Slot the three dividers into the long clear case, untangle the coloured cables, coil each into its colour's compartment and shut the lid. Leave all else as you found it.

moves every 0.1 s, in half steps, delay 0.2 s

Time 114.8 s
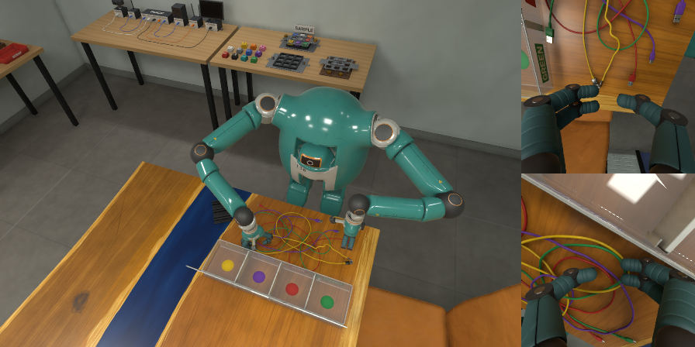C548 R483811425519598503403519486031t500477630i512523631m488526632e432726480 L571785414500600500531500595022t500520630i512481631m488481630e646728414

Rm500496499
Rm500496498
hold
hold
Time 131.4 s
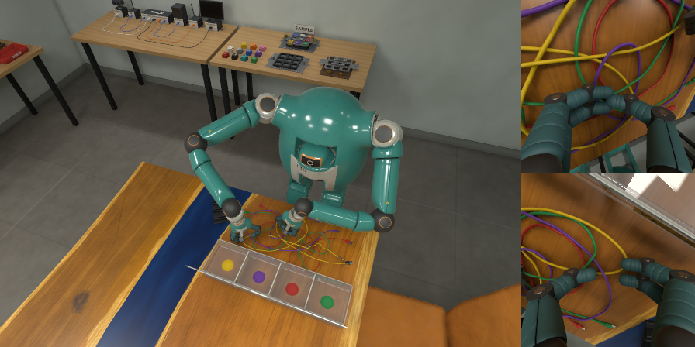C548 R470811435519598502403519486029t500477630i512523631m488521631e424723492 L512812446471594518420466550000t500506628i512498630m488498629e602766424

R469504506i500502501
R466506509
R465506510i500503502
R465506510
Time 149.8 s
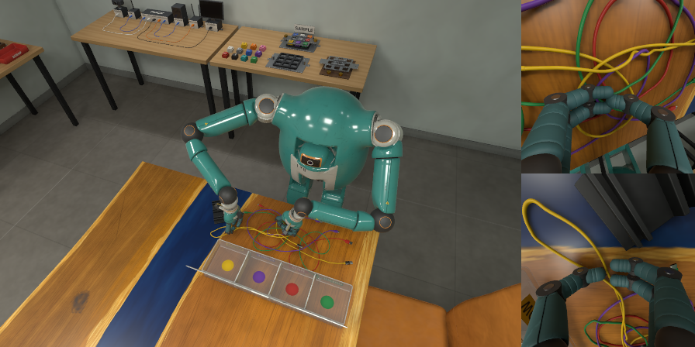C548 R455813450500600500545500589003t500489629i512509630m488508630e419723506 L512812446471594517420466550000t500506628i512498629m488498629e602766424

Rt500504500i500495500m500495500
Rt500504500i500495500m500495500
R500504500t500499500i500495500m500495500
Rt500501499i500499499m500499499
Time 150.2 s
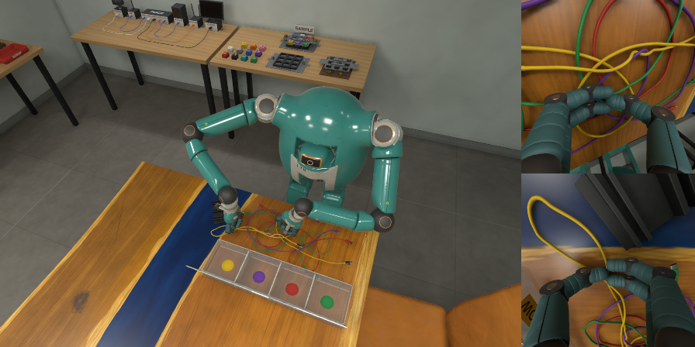C548 R455813449500600500545500589000t500492630i512505631m488505631e419723506 L512812446471594517420466550000t500506628i512498629m488498629e602766424

R500504500t500504498i500498498m500497498
R499502499t500506497i500497498m500496498
Rt500507496i500496497m500495497
hold
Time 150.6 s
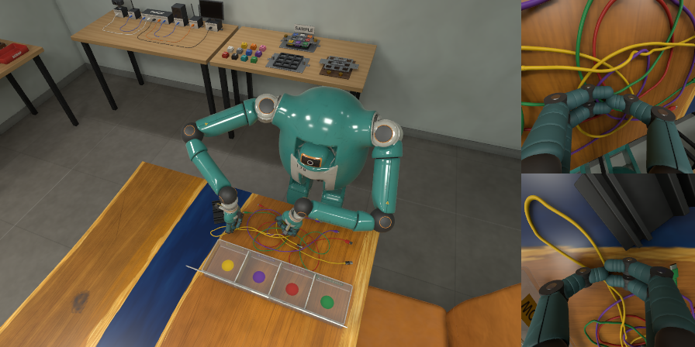C548 R455813449501600500545500589000t500492630i512504631m488504631e419723506 L512812446471594518420466550000t500506628i512498629m488498629e602766424

hold
R500502500t500505497
Ri500497498
hold
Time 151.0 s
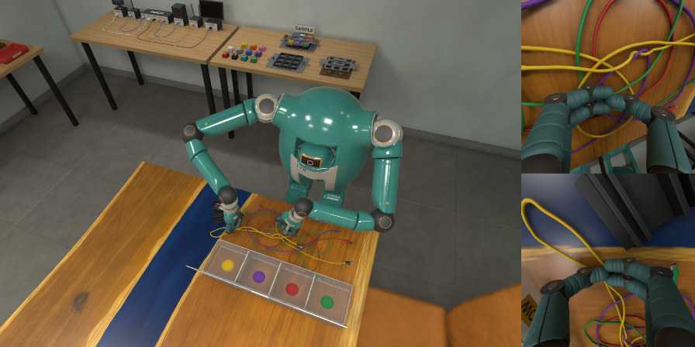C548 R455813449500600500545500589000t500493629i512503630m488504631e419723506 L512812446471594517420466550000t500506628i512498629m488498629e602766424

hold
R500486500
R499470501
R499464504501502499500
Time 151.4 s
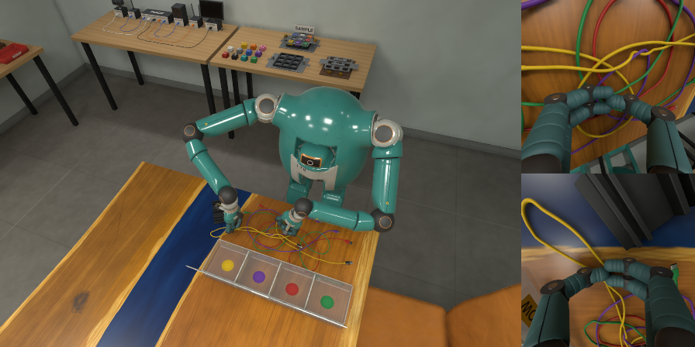C548 R455812450501600500545500589000t500493629i512503630m488503631e419722506 L512812446471594518420466550000t500506628i512498629m488498629e602766424

R502466513504504496500
R507468527511508489500
R508470541518512481500
R508474547521514478500
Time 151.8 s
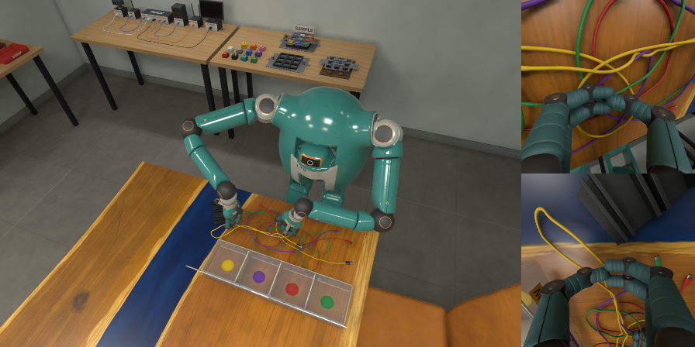C548 R456804453505600504548494588000t500493629i512503630m488503631e417718509 L512812446471594517420466550000t500506628i512498629m488498629e602766424

R506476551521514478500
R501478551521514478500
R495480551520514480500
R485486550511512483500
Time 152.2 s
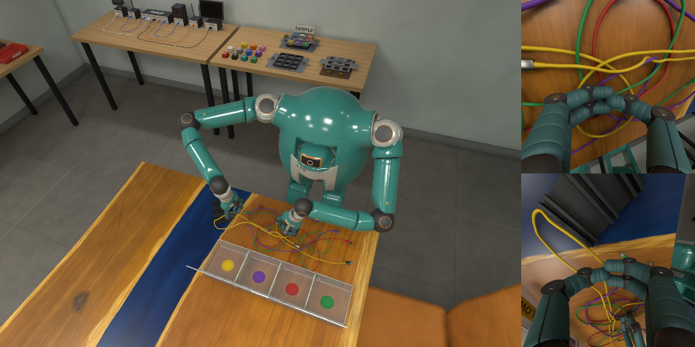C548 R458798464522596517554473579000t500493629i512503630m488503631e416714516 L512812446471594518420466550000t500506628i512498629m488498629e602766424

R477488550505510486500
R472492548503508489500
R470494546501508490500
R468496544501508490500
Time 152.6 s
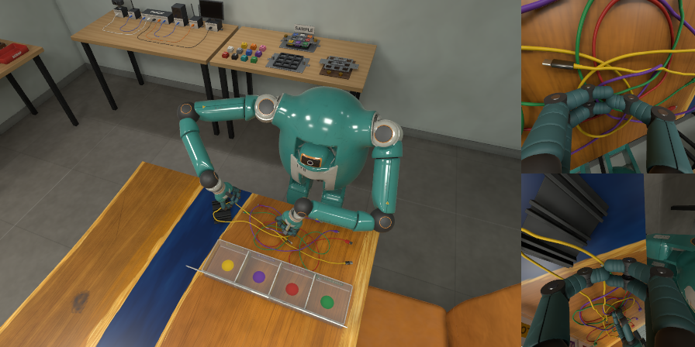C548 R454795475534592520557463573000t500493629i512503630m488503631e415708527 L512812446471594517420466550000t500506628i512498629m488498629e602766424

R468496544503508491500
R471496539503508491500
R478498529501506493500
R488500516501504496500
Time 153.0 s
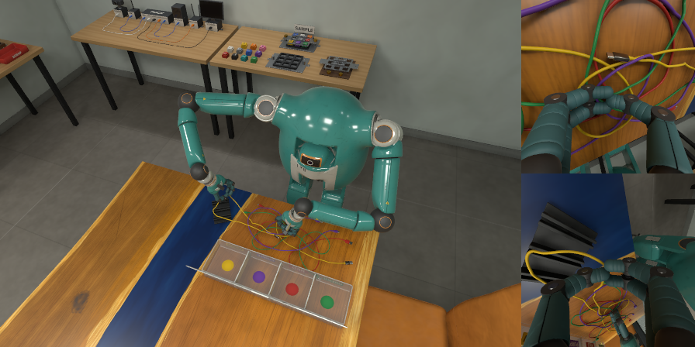C548 R448794485541589519559458569000t500493629i512503630m488503630e416703536 L512812446471594517420466550000t500506628i512498629m488498629e602766424

hold
R500500500
hold
hold
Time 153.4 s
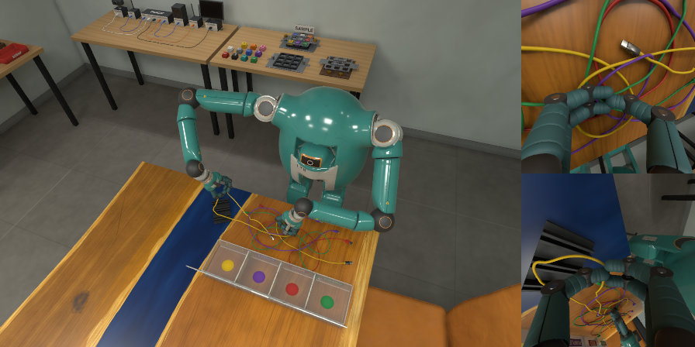C548 R446794487543588519559457568000t500493629i512503630m488503630e416701538 L512812446471594518420466550000t500506628i512498629m488498629e602766424

hold
hold
R497500503
R493500507
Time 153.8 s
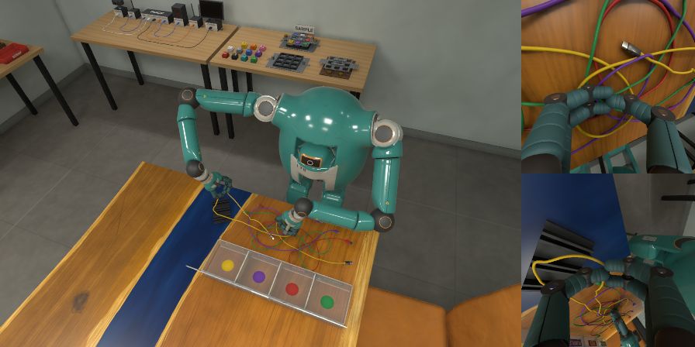C548 R446794487543588519559457568000t500493629i512503630m488503630e416702537 L512812446471594517420466550000t500506628i512498629m488498629e602766424

R492502509
R492502509
R492500509
R492500509
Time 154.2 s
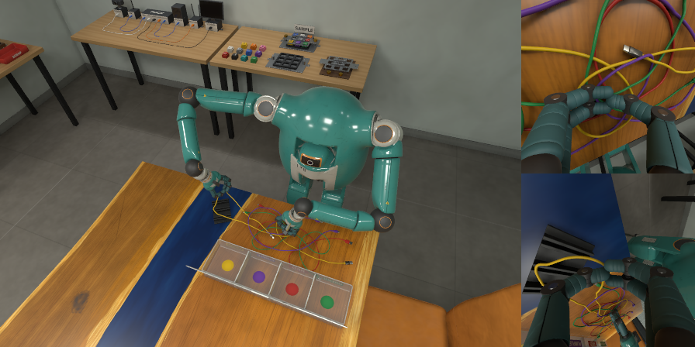C548 R445794488543588519559457568000t500493629i512503630m488503630e416701539 L512812446471594517420466550000t500506628i512498629m488498629e602766424

R492500509
R492500509
R493500510
R493500510
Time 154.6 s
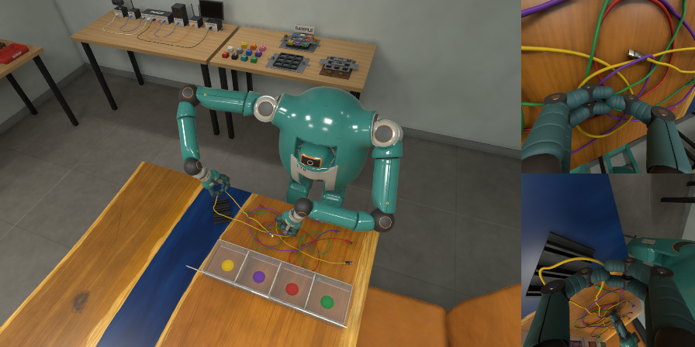C548 R443794490543588519559457568000t500493629i512503630m488503630e417700540 L512812446471594517420466550000t500506628i512498629m488498629e602766424

R493500507
R493502507
R492502509
R492500509
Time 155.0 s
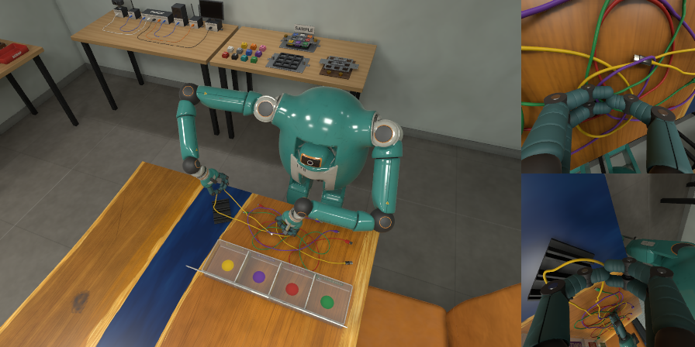C548 R442794492543588519559457568000t500493629i512503630m488503630e417699541 L512812446471594517420466550000t500506628i512498629m488498629e602766424

R492500509
R492500509
R492500509
R493500507
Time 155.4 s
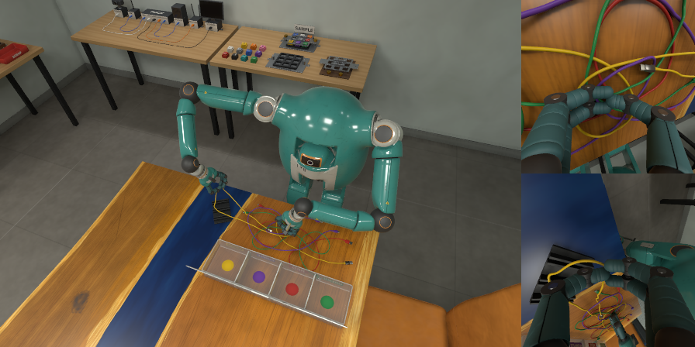C548 R440794494543588519559457568000t500493629i512503630m488503630e417698542 L512812446471594517420466550000t500506628i512498629m488498629e602766424

R496500504
hold
hold
hold
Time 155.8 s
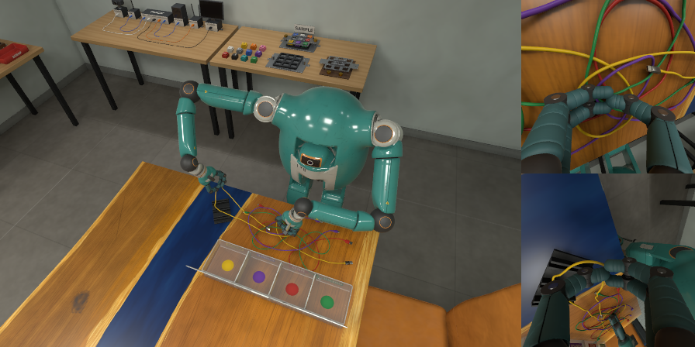C548 R439794495543588519559457568000t500493629i512503630m488503630e418697543 L512812446471594517420466550000t500506628i512498629m488498629e602766424

hold
hold
hold
hold
